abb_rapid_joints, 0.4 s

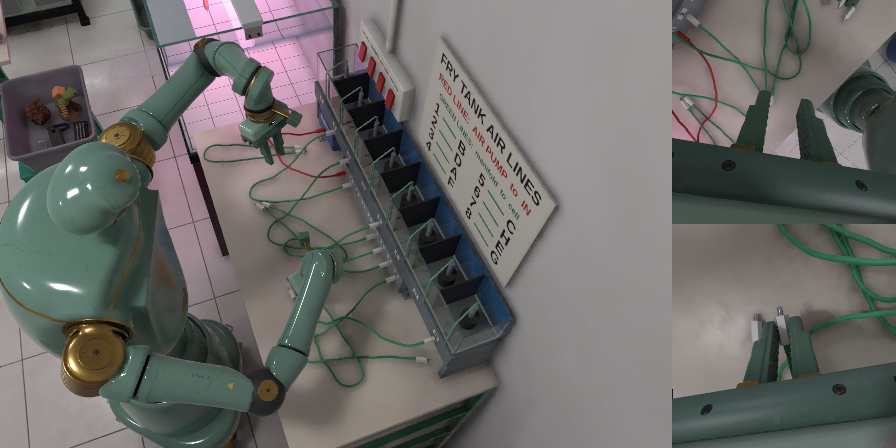R joints 75 13 -77 84 115 -97 -24, 449 46 63, -20 34 -92, 86 51 0, 12. L joints 104 59 -62 121 158 -135 73, 395 241 322, 13 -13 -98, -70 -71 0, 26. Torso joints 318. Base. Camera 463 -591 1351, 5 52 -85, 100 -7 2
T_ROB_R: MoveAbsJ [74.7,12.7,-77.0,84.2,114.7,-96.7,-24.4], vmax, fine, tool0;
T_ROB_R: g_MoveTo 12.4;
T_ROB_L: MoveAbsJ [103.7,58.5,-61.7,121.5,157.9,-135.3,73.2], vmax, fine, tool0;
T_ROB_L: g_MoveTo 26.4;
Set_torso [318.3];
Set_base [0.0,0.0,0.0];

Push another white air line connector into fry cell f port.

T_ROB_R: MoveAbsJ [81.2,15.0,-75.9,87.1,116.6,-94.3,-7.6], vmax, fine, tool0;
T_ROB_R: g_MoveTo 0.0;
Set_base [-0.1,0.0,0.0];
